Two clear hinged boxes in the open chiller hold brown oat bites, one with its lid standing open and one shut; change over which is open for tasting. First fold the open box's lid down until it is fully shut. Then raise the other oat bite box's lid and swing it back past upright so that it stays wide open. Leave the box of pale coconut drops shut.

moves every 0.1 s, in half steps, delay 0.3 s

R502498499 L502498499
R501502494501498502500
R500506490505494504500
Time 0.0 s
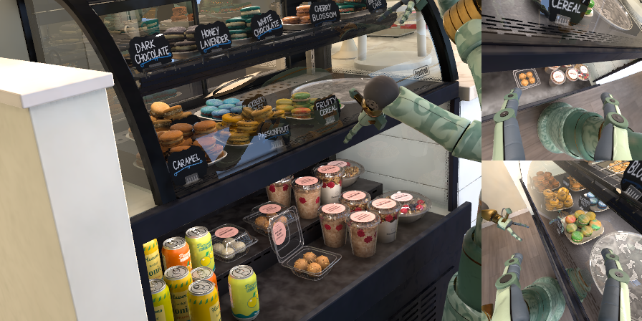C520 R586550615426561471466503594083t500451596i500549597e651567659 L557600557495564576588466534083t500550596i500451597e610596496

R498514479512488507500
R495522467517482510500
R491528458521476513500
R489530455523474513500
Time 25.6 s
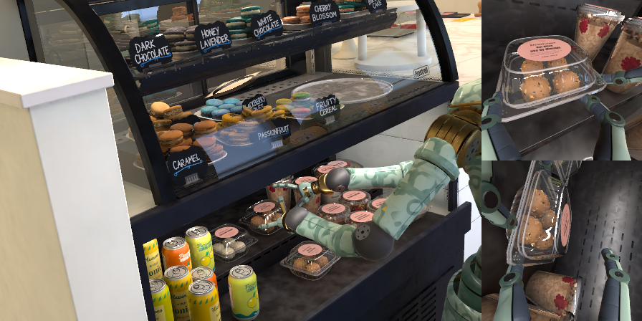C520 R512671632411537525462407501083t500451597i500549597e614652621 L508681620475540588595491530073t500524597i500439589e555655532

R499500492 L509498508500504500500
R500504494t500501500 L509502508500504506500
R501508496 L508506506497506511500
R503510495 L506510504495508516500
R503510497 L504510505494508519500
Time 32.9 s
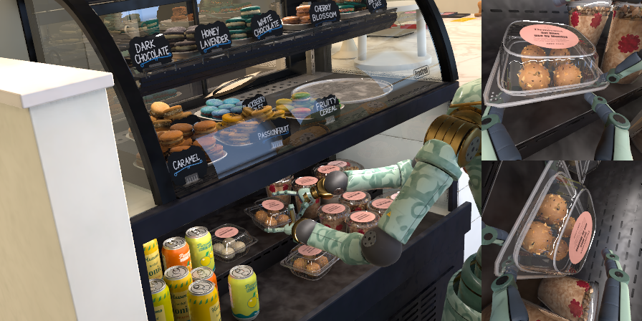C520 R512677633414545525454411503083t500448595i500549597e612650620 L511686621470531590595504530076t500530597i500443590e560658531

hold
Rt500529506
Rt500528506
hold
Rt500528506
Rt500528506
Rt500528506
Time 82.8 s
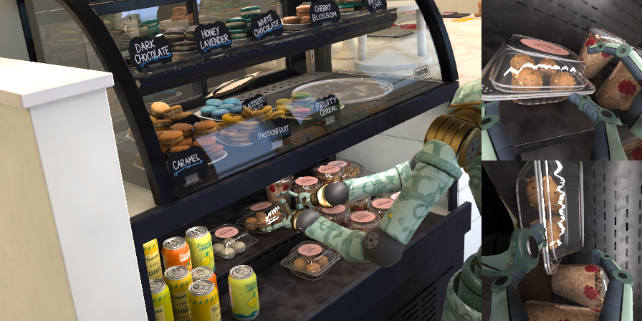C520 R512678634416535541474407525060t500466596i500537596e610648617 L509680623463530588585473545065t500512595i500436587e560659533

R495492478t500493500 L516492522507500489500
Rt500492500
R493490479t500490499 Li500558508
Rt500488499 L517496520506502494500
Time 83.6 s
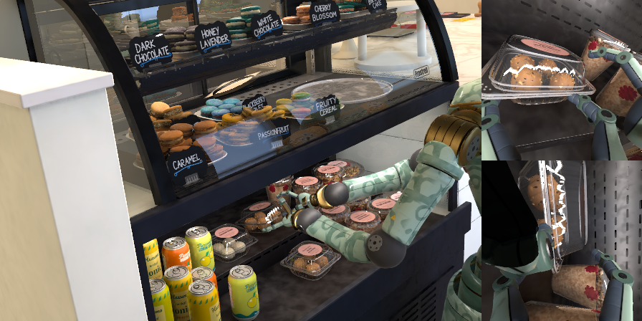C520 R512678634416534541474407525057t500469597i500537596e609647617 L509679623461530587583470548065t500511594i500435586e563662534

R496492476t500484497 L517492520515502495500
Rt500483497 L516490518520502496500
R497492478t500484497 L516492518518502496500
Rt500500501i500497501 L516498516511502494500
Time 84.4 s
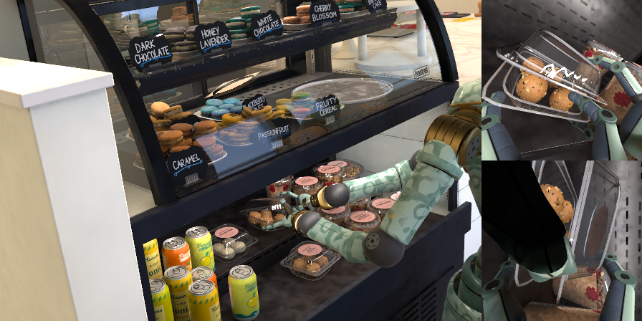C520 R512678633415534541474407525080t500449593i500540596e610648617 L509678623460521589583467545063t500512595i500438588e561660533

L520500515
L520500515506502492500
Ri500458491 Lt500507502i500551508
Rt500535498 Lt500510502i500547509
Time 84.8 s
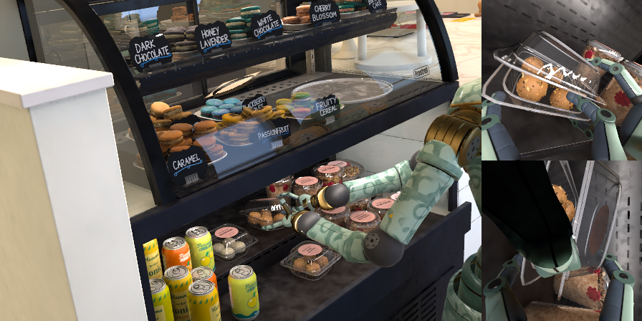C520 R512679633416535541473407525074t500455595i500539596e610648617 L509678623460521589583468545060t500510594i500438588e561660533

Lt500514503i500541510
Lt500515503i500539511
Lt500512502i500541510
Lt500502500i500553508
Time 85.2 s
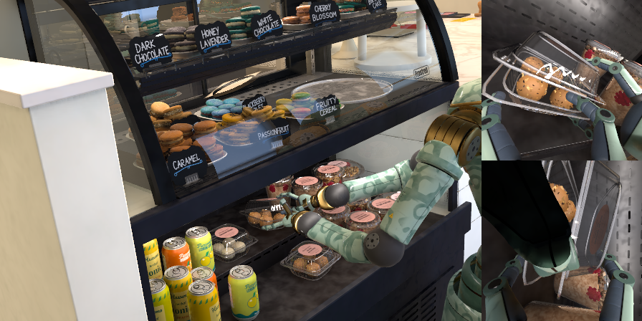C520 R512679633416535540473407525071t500457595i500539596e610648617 L509678623460521589583468545062t500511595i500438588e561660533

Rt500531498i500461492 Lt500499499i500556506
R497484484t500529499i500464494 Lt500502500i500554507
R497482484t500516504i500479502 L515500514t500513503i500541510
R499482485t500499503i500502502 L514504512t500527503i500525510
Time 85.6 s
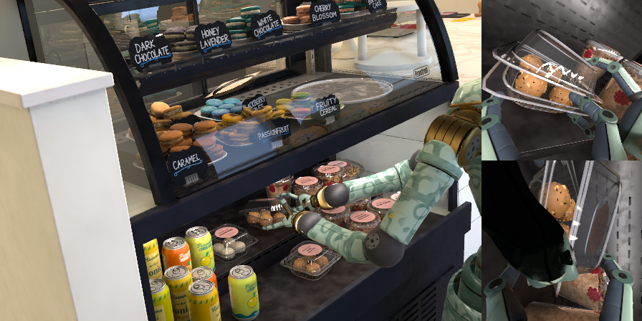C520 R512679633416535540473407525070t500458595i500538597e610647617 L509678623460521589583468545063t500512594i500438588e561660533

R499482485t500494502i500512500 L514508510t500531502i500519509
R498484488t500496500i500512498 L512508511t500528499i500522510
R499486492t500500501i500509498 L509508508t500515497i500528511e468470498
Rt500503502i500503499 L508508504t500497500i500526513e452454495
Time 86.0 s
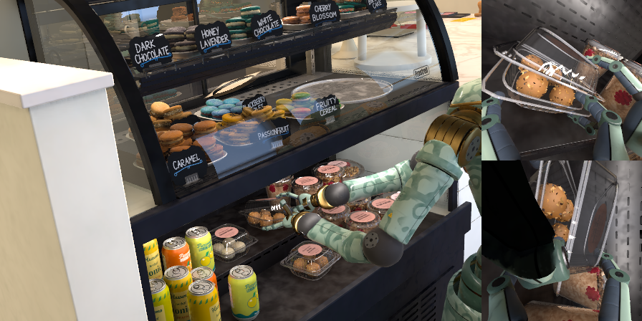C520 R512678633415535540474407526082t500449595i500542598e610648618 L509679623460521589583467545083t500533598i500436587e560659533

R502490493 L504508501503502495500t500483501i500535513e449446498
R503490495t500506503i500499500 L500508494t500473500i500548512e458452501
R501492497t500507503 L497504491t500474498i500555510e474468504
R501494497t500508503 L496502493i500552505e483478506
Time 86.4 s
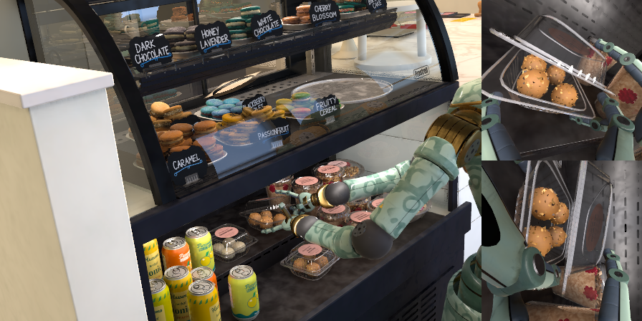C520 R512677633415534540475407526083t500446594i500550596e611649618 L508681623461521590583465544083t500539597i500437588e552651531

R501494497t500509503 L496502493501500497500t500493499i500547501e485484507
R504494499 L496500493t500499501i500544499
R504494501t500510504 L492498490t500499500i500541497
R504494501t500510504 L492498488t500500499i500532498
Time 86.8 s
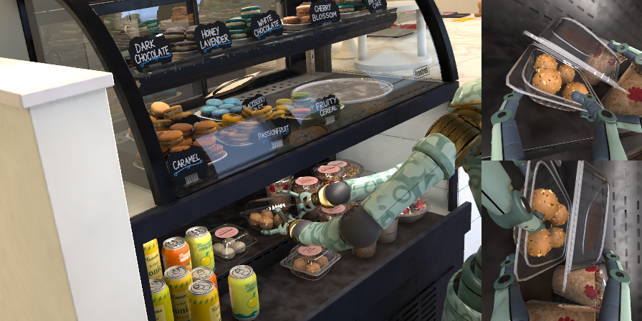C520 R512677634415534540475407527083t500446595i500549597e611649619 L505682620461521590582464544048t500516596i500457598e548645531

R506494500t500511504 L492496488t500504500i500518500
R508492499 L495494491t500508500i500505500
R508494499 L496494493t500510501i500498500
R508496499 L498494494t500497498i500505496
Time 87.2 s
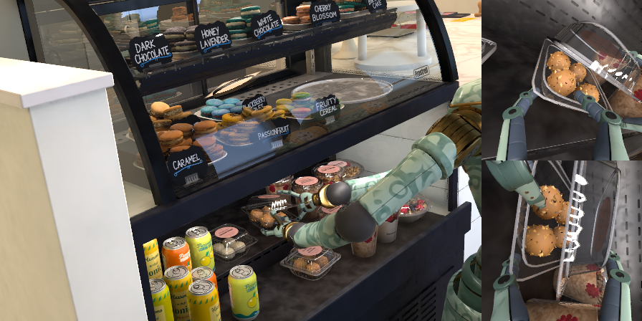C520 R513678634414534539476407527083t500451597i500550597e612650619 L502682618461521590582464544039t500522597i500472600e546642531

Rt500502501 Lt500496499i500503497
Rt500499500 Lt500513499i500484496
Rt500498500 Lt500519500i500479497
Rt500497499 Li500480497
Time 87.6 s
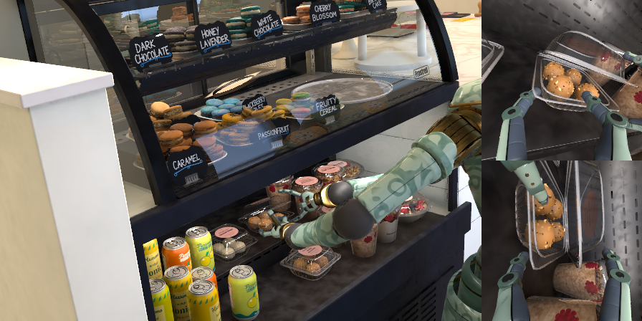C520 R514677634414533539477407528082t500457598i500550597e613652620 L501682617461521590582463544040t500525596i500473598e545640531

Rt500495498 Li500493499
Lt500503500i500501501
Rt500497499 Lt500501500i500504501
hold
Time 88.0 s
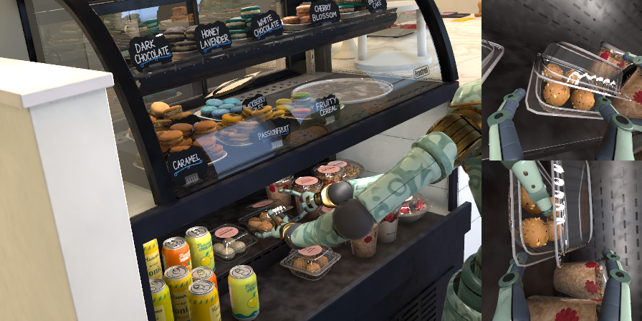C520 R514677634414533539477407528083t500453598i500550597e613652620 L501681617461521590582463544079t500543597i500453596e545640531

Le509514501
Le516524499
Le516526499
Le513522500
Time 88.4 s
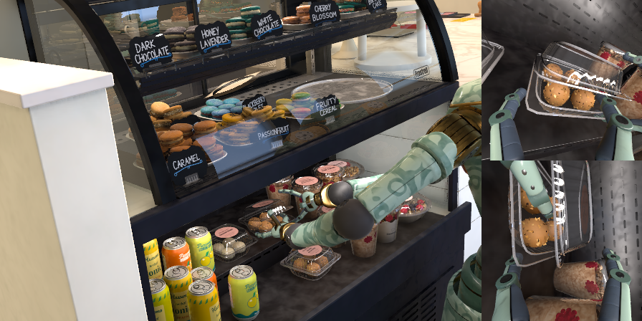C520 R514677634414533540477407528083t500450597i500550597e613651620 L501681617461521590582463544077t500544597i500456597e546641530

Le511518501
Le509514503
Le509514503
hold
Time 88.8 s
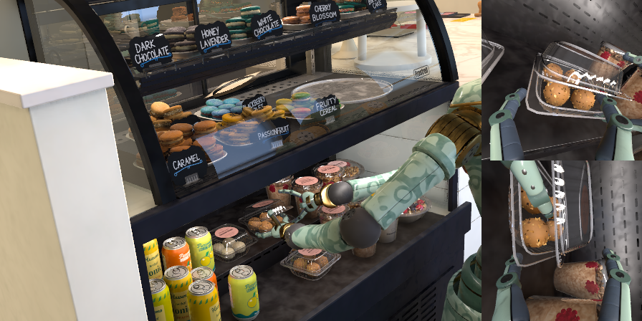C520 R514677634414533539477407528083t500450597i500550597e613652620 L501682617461521590582463544076t500544597i500457597e549646530

Le506508504
hold
hold
hold
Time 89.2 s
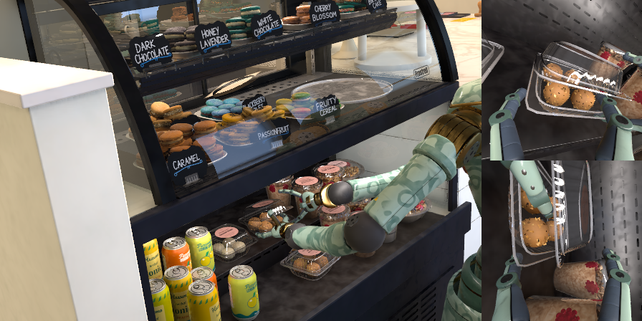C520 R514677634414533540477407528083t500450597i500550597e613652620 L501681617461521590582463544076t500544597i500457597e551648530

R507494496 L501494497497500503500
R514490491 L501488496493498504500t500495500i500506500
R527484485 L501480497490494508500t500490500
R537476477e531526517 L503474501487492511500
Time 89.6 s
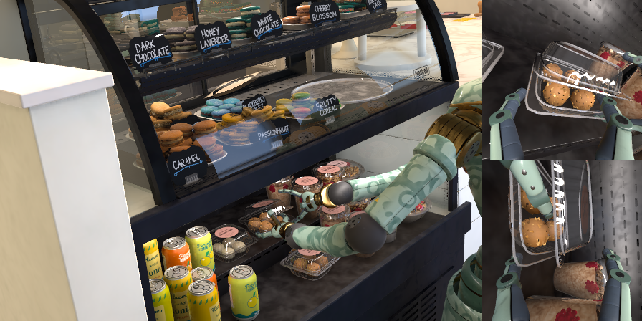C520 R514677634414533539477407528083t500450597i500550597e614652620 L501681617461521590582464544076t500544597i500457597e551648529

R545466470499500498500 L506468506485492511500t500499500i500505500
R551458469497498497500 L508464510482494510500t500501500i500505500e501502502
R558452472496498495500 L509464514482494510500t500501500
R565452479496498495500 L510466518483494512500t500498499
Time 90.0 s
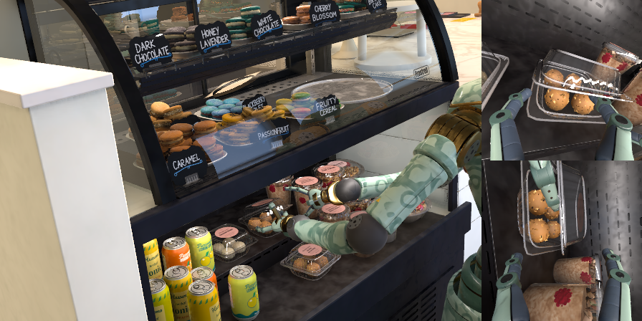C520 R521672629415534539476407528083t500450597i500550596e620657623 L501676617455527585582474551062t500535597i500463597e551648528

R569456486496498495500 L508466518483492512500t500499500i500503500e507518521
R569462492496498495500 L508468518485492511500t500495500i500510500e509522527
R554470497497498497500 L507472515485492511500t500490500i500516499e506516525
R535480497 L506476511485492511500t500499500i500498500
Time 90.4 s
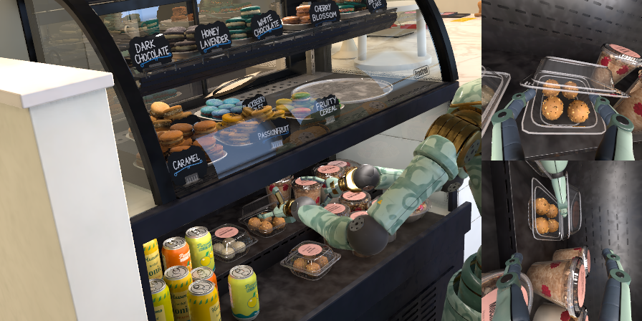C520 R534663624415538537472409531083t500450597i500550596e629663627 L502670620448534579581488558057t500535596i500467597e552650530

R518490498 L504486507490496508500
R506496500500500500500
L502496499i500495500
hold
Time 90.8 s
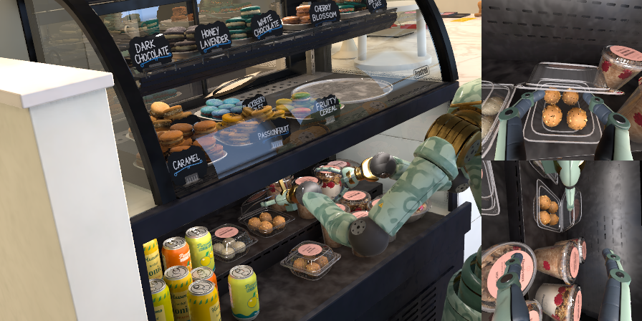C520 R542659624416540536470410532083t500450597i500550596e634664629 L502665623442537573578500562049t500531597i500472597e553653534

hold
hold
L499488511
L494476521503500503500
L485466530
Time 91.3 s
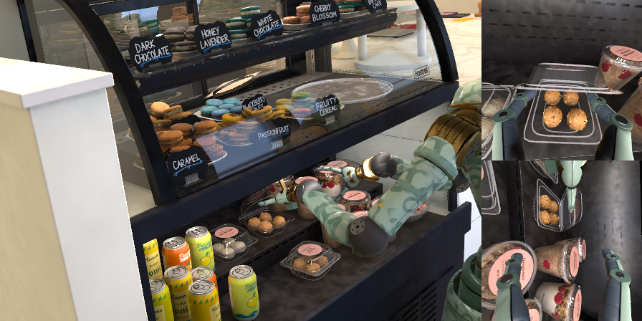C520 R542659624416540536470410532083t500450597i500550596e634664629 L502665623442537573578500562055t500533597i500467597e553652534

L475462538503500503500
L467464547505500503500
L462470550505500503500
L461478553504500505500
